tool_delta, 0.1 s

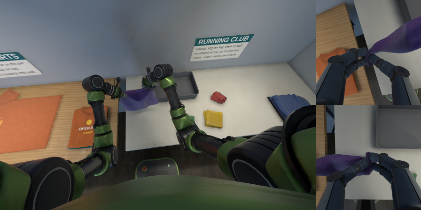R -52 655 501, -4 93 37, 97 -4 22, 1, tips 0 -7 142, 12 10 146, -12 11 146. L -241 658 441, -6 89 45, 95 19 -25, 0, tips 0 8 143, 12 -9 145, -12 -9 145. Base. Camera 1774, 0 88 48, 100 0 0

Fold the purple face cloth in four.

R490524509500500497499t500507497i500492496m500490496 L514510514503505515501t500492496i500508496m500507496 B500500500
